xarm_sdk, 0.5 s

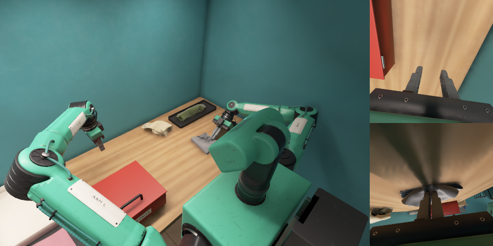R 484 -415 25, 0 77 -64, -100 2 3, 4. L 704 142 154, 2 -15 -99, 100 0 2, 37. Base. Camera -63 374 841, 56 -56 -61, -69 -72 3
right.set_servo_cartesian([484.1, -415.0, 25.1, 177.8, 49.9, -93.1])
right.set_gripper_position(28)
left.set_servo_cartesian([703.6, 142.1, 154.0, 179.1, 8.6, 90.1])
left.set_gripper_position(286)
base.move(0.0, 0.0, 0.0)

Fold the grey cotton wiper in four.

right.set_servo_cartesian([484.6, -408.7, 36.4, 177.4, 53.8, -93.3])
left.set_servo_cartesian([703.8, 141.8, 153.9, 179.2, 8.6, 90.1])
